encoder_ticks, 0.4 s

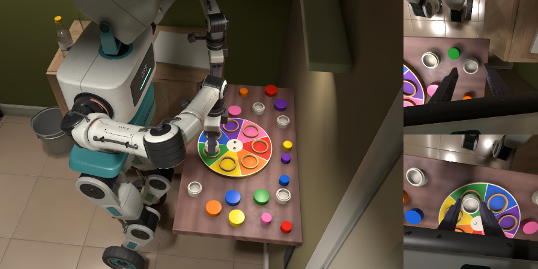R joints 114 22 -108 110 -72 75 -104, 377 -50 64, 0 0 -100, -11 99 0, 45. L joints 127 67 -121 135 102 -82 80, 319 261 61, 0 0 -100, -29 96 0, 64. Torso joints 357. Base. Camera 527 -854 1094, -14 62 -77, 97 22 0
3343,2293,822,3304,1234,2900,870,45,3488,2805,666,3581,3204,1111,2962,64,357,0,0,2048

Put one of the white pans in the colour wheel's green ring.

3335,2289,816,3305,1225,2895,874,35,3465,2804,656,3581,3178,1127,2965,64,356,0,0,2048
